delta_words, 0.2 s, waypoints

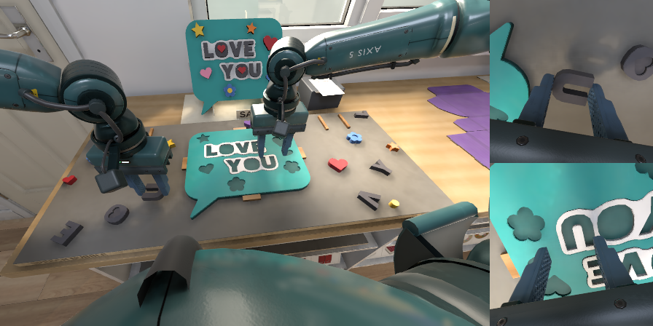R 69 336 344, 0 100 1, -99 0 -12, 48. L -187 329 226, 0 100 -1, -100 0 -1, 39. Base. Head -16 48. Camera 391, 0 74 67, 100 0 0

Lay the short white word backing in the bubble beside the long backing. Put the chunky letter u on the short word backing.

R right 48 up 2 away 30 cw 2 open 2 L right 38 up 4 away 16 cw 13 close 8 B500500500
